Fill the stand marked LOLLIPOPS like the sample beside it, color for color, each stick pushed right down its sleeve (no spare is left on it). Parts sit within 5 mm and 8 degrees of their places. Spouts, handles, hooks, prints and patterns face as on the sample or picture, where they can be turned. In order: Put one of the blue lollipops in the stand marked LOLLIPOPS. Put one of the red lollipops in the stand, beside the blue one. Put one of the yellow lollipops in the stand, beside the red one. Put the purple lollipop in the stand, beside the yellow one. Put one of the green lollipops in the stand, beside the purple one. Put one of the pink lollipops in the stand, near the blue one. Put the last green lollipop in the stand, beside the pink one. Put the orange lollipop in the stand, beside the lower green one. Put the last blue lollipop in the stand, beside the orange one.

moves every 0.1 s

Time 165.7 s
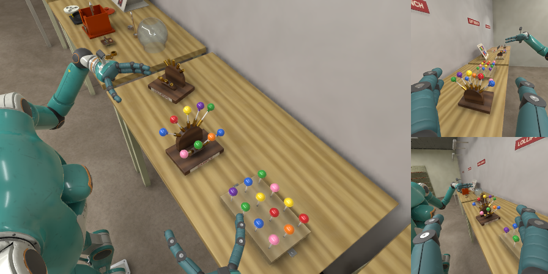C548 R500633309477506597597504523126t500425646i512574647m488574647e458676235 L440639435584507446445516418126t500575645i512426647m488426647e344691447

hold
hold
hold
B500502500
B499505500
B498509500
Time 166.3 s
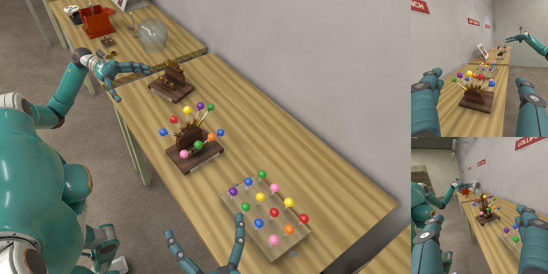C548 R500633309477506597597503522126t500425646i512574647m488574647e458676236 L439639436584507446446517418126t500575645i512426647m488426647e344691448

B497512500
B497515500
B496518500
B496521500
B495524500
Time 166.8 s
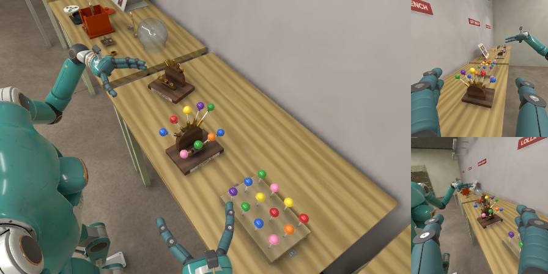C548 R495633316477506597597503523126t500425646i512574647m488574647e452676243 L434639443584507446446517418126t500575645i512426647m488426647e339691455

B494526500
B494528500
R500500500 B494531500
B493533500
B492534500
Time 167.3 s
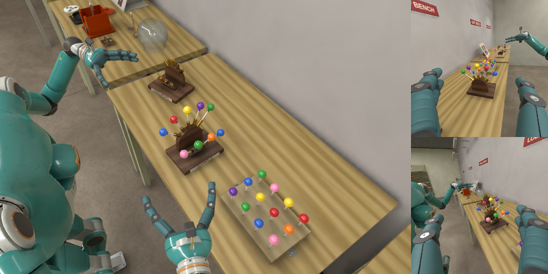C548 R485633329477506597597503522126t500425646i512574647m488574647e443676256 L424639455584507446446517418126t500575645i512426647m488426647e329691468

B492536500
B492537500
B492538501
B492539501
B492540500
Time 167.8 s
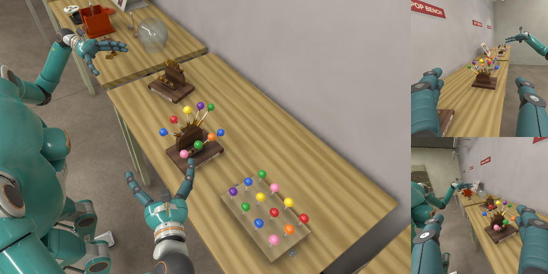C548 R472633346477506597597503523126t500425646i512574647m488574647e430676272 L411639472584507446446517418126t500575645i512426647m488426647e316691484

B492540500
B492540500
B492540500
B492539500
B491538500
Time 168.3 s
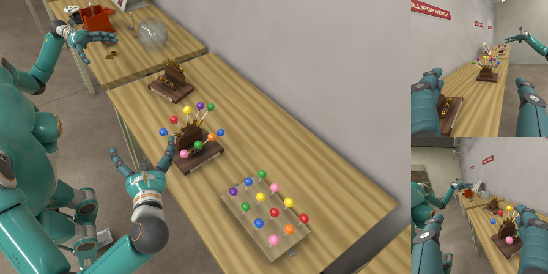C548 R459633363477506597597503523126t500425646i512574647m488574647e417676290 L398639489584507446446517418126t500575645i512426647m488426647e303691502

B492537500
B492536500
L500500500 B493535500
B493533500
B493531500
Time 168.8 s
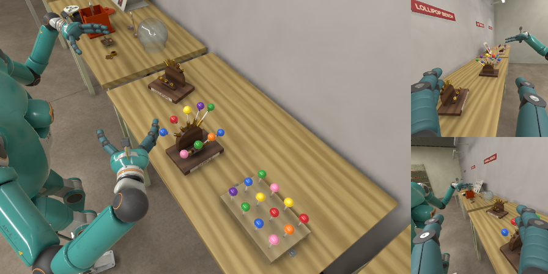C548 R447633379477507597597503523126t500425646i512574647m488574647e405676305 L386639505584507446446517418126t500575645i512426647m488426647e291691517

B494528500
B495526500
B495524500
B495521500
B496518500
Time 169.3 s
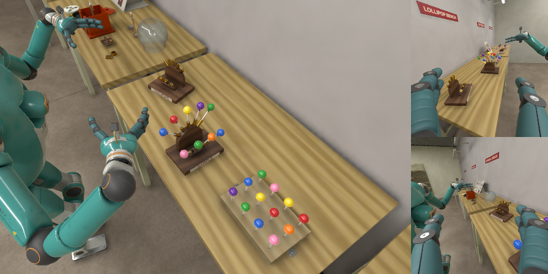C548 R438633390477507597597503523126t500425646i512574647m488574647e396676316 L377639516584507446446517418126t500575645i512426647m488426647e282691528

B497515500
B498512500
B498509500
B499506500
hold
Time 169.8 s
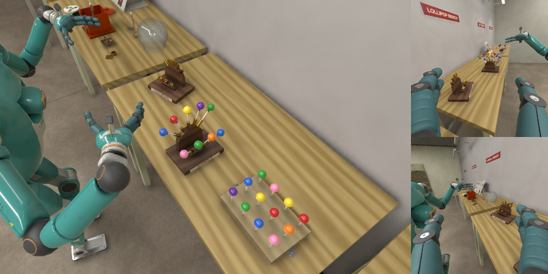C548 R435633395477507597597503523126t500425646i512574647m488574647e393676321 L374639521584507446446517418126t500575645i512426647m488426647e279691533

hold
hold
hold
hold
hold
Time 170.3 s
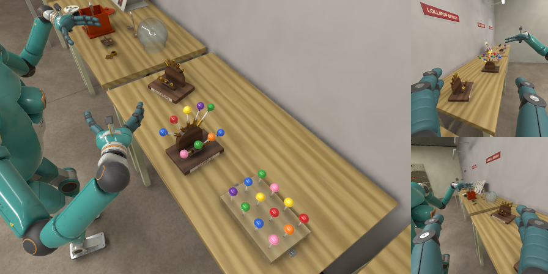C548 R435633395477507597597503523126t500425646i512574647m488574647e393676321 L374639521584507446446517418126t500575645i512426647m488426647e279691533

hold
L494500502
L486500505
L477500508
L473500509
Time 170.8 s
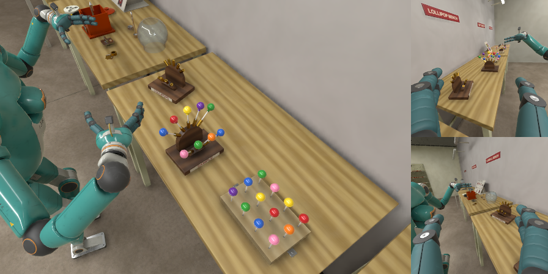C548 R435633395477507597597503523126t500425646i512574647m488574647e393676321 L368639523584507446446517418126t500575645i512426647m488426647e275691532

L476500508
L482500506
L490500504
hold
hold
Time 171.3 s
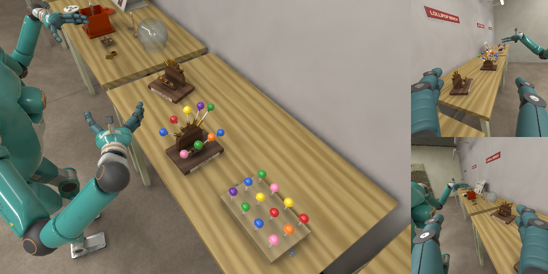C548 R435633395477507597597503523126t500425646i512574647m488574647e393676321 L360639525584507446446517418126t500575645i512426647m488426647e270691530

hold
hold
R503501500499501500500
R509502501498503500500
R515504502497505500500e505499504
R521505503496507501500e507500507
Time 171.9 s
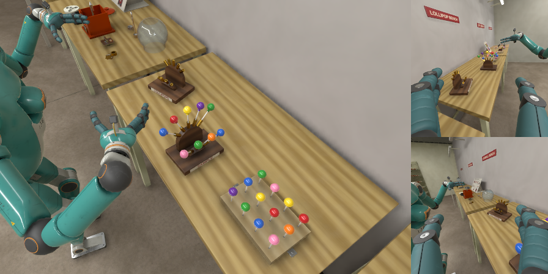C548 R439634395482510598598504518126t500425646i512574647m488574647e394675321 L360639525584507446446517418126t500575645i512426647m488426647e270691530

R527507503494510501500e509498507
R533508502493512501500e510497507
R538508501493514502500e511496508
R543508499492516502500e513494510
R548509497491518503500e514493511
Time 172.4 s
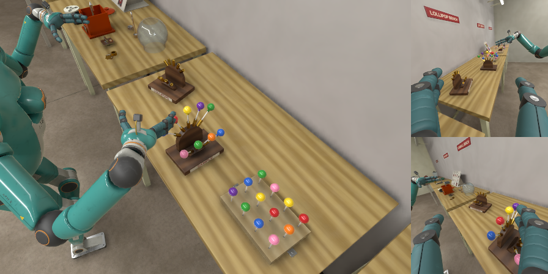C548 R460639396505523597599508493126t500425646i512574647m488574647e400673326 L360638525584507446446517418126t500575645i512426647m488426647e270691530

R552510495491520504500e515492512
R555509491491522505500e516491512
R556507487490524506500e517489513
R557507484491526506500e517488514
R557505480492527507500e517486515
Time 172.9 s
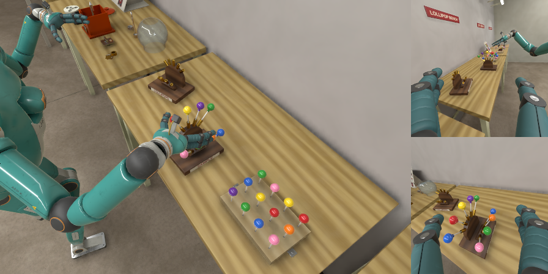C548 R490644390540541582586513451126t500425646i512574647m488574647e409667333 L360638525584507446446517418126t500575645i512426647m488426647e270691530

R556504476493529508500e517485515
R553502472493530507500e517483515
R549499469494530506500e515482515
R544496466495530506500e515481515
R539495465495530505500e514481515
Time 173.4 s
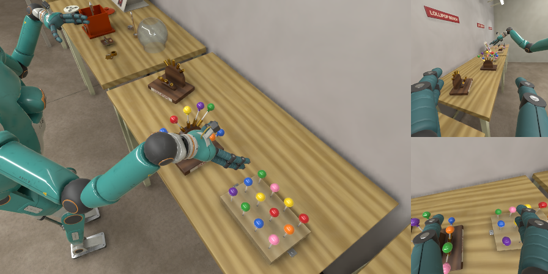C548 R517645374568556547548514413126t500425646i512574647m488574647e417658342 L360639525584507446446516418126t500575645i512426647m488426647e270691530

R534492463495530504500e513481514
R528487463496529502500e511480514
R523487464496527501500e510481513
R518484466496525500500e509481512
R513485467496523499500e508483510
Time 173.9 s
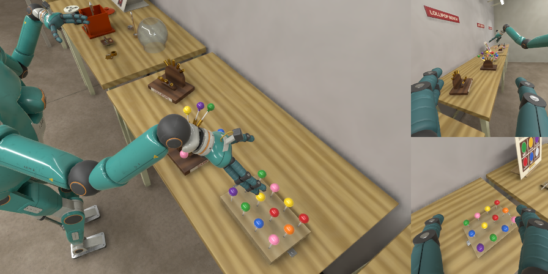C548 R531638354580560505501507400126t500425646i512574647m488574647e424647349 L360639525584507446446516418126t500575645i512426647m488426647e270691530

R509483469496521498500e506484509
R506483472496519498500e505484509
R504485477496517498500e504487508
R503486481497514498500e504488506
R501488484498511498500e503491505
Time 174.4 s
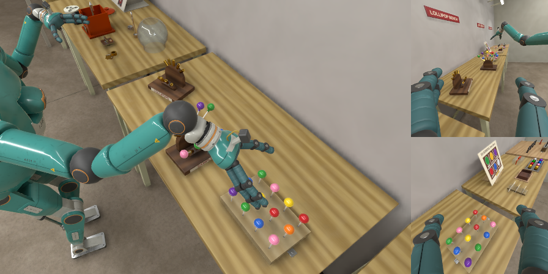C548 R534630341579557477471501404126t500425646i512574647m488574647e426639353 L360639525584507446446516418126t500575645i512426647m488426647e270691530

R500490488498508498500
R500492492498506499500
R500496495499504499500
hold
hold
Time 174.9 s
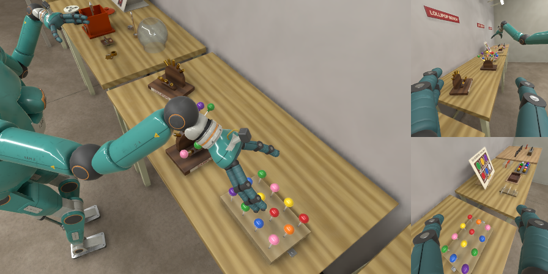C548 R534626337578554469463500407126t500425646i512574647m488574647e427637354 L360639525584507446446517418126t500575645i512426647m488426647e270691530

hold
R501508500t500508500i500492500m500492500
R501518500t500512500i500488500m500488500
R501530500t500511500i500489500m500489500
R500538499t500509499i500490499m500490499
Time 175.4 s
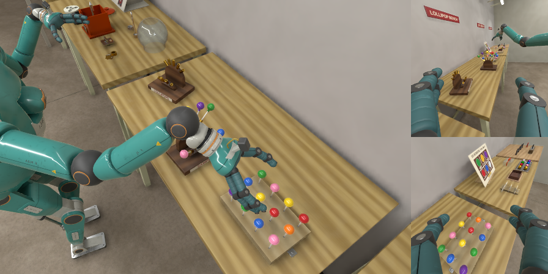C548 R534636337578554470464500407108t500437646i512562647m488562647e426642353 L360639525584507446446517418126t500575645i512426647m488426647e270691530

R500546500t500507500i500489500m500489500
R501548500499500500500t500506500i500489500m500489500
R500546500t500506500i500488500m500488500
R500542500t500507500i500489500m500489500
R500532501t500507500i500489500m500489500
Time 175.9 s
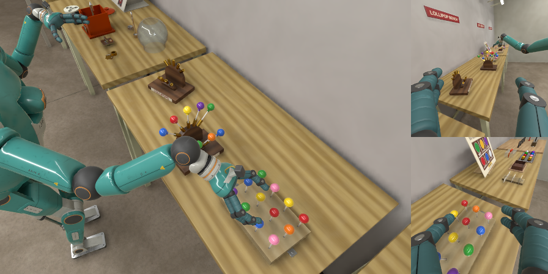C548 R534660337578554469464500407082t500447646i512545647m488545647e421658352 L360639525584507446446517418126t500575645i512426647m488426647e270691530

R500520500t500508500i500488500m500488500
R500510500t500508500i500488500m500488500
R500505500t500509500i500488500m500488500
R500502500t500509500i500495500m500495500
R500501500t500509500i500495500m500495500
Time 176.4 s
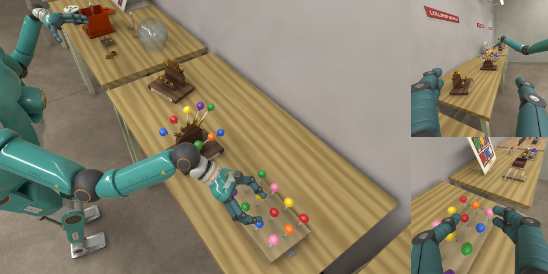C548 R534664337578554469464500407055t500459646i512531647m488531647e420661352 L360639525584507446446517418126t500575645i512426647m488426647e270691530

Rt500512500
Rt500502499i500497499m500497499
Rt500510498i500490498m500490498
R500501500t500504500i500499500m500499500
R501507500t500508499i500496499m500496499
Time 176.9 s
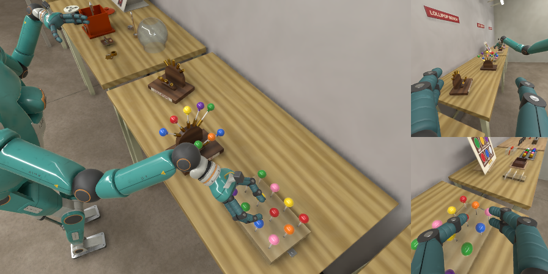C548 R534664337578554469464500407038t500470645i512525646m488525646e420661352 L360639525584507446446517418126t500575645i512426647m488426647e270691530

R503515500501500500500t500501501i500504501m500504501
R504524500
R505530500501500499500
R505533500
R504531499
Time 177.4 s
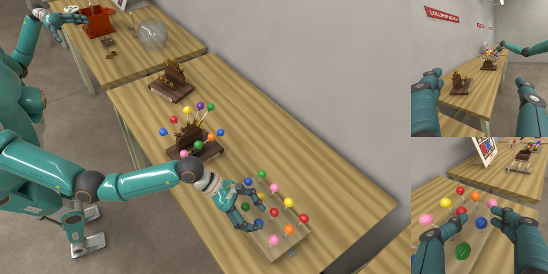C548 R536679337579554470464501407040t500470646i512528647m488528647e418665353 L360639525584507446446516418126t500575645i512426647m488426647e270691530

R502523499
R501515500
R501508500
R501505500
Re499499497
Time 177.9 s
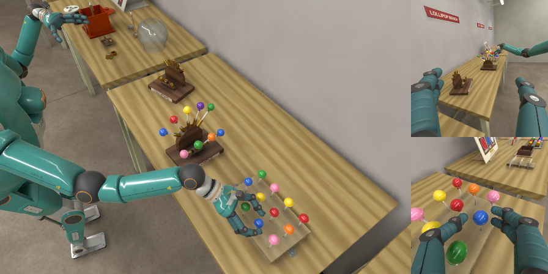C548 R537685337579554470464501407040t500470646i512528647m488528647e418667354 L360639525584507446446517418126t500575645i512426647m488426647e270691530

hold
hold
hold
R499501500t500506500i500495500m500495500
hold
R500501500i500495500m500495500
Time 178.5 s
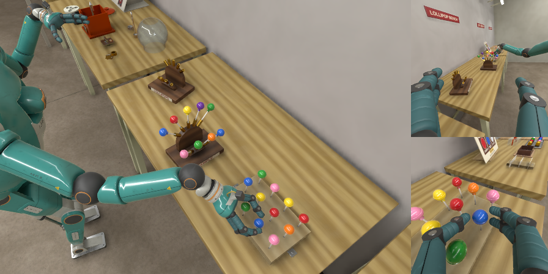C548 R537685337579554470464501407032t500475646i512524647m488524647e417667353 L360639525584507446446517418126t500575645i512426647m488426647e270691530

Rt500506500i500495500m500495500
Rt500505500i500495500m500495500
Rt500506500i500495500m500495500
Rt500506500i500495500m500495500
R500499500t500501500i500499500m500495500
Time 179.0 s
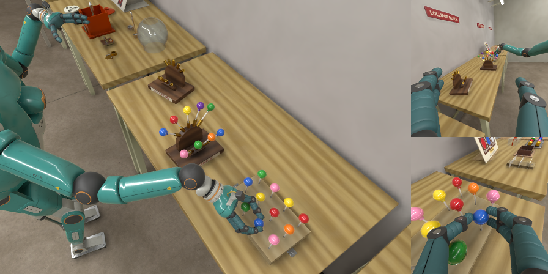C548 R537685337579554470464501407021t500481646i512520647m488519647e417667353 L360639525584507446446517418126t500575645i512426647m488426647e270691530

R499491500t500506498i500496499m500496499
R499481500t500515493i500488495m500489495
R499469501t500523489i500482493m500484493
R497460505499498500500t500518492i500486495m500487495
R494455514497495499500i500486495m500487495
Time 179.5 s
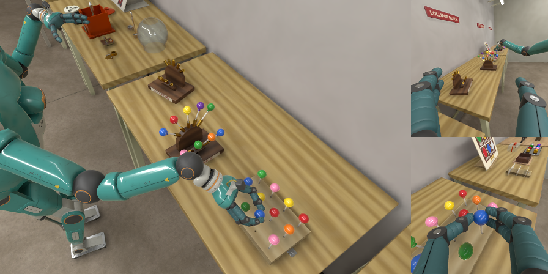C548 R536670339579553471466500406018t500483645i512518646m488518646e419664352 L360639525584507446446517418126t500575645i512426647m488426647e270691530

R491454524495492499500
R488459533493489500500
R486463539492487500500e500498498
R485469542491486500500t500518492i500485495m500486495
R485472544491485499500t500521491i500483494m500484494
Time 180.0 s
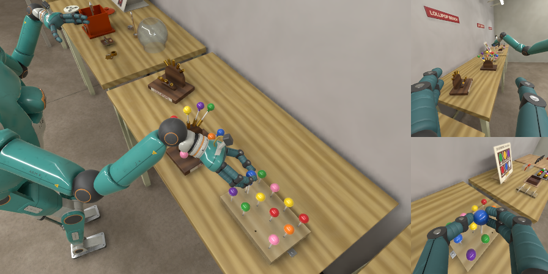C548 R529650358585549482487487402018t500483645i512518646m488518646e419663352 L360639525584507446446517418126t500575645i512426647m488426647e270691530

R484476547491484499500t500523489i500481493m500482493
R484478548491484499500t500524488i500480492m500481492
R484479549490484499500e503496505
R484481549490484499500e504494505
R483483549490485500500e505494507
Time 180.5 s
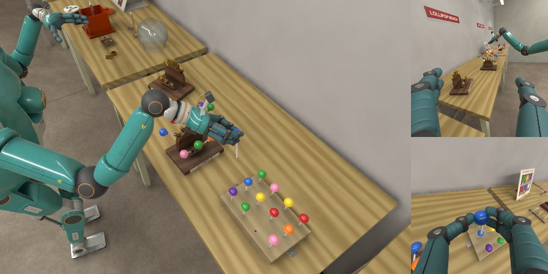C548 R520639385589546500515470406017t500483645i512518646m488518646e420662355 L360639525584507446446517418126t500575645i512426647m488426647e270691530

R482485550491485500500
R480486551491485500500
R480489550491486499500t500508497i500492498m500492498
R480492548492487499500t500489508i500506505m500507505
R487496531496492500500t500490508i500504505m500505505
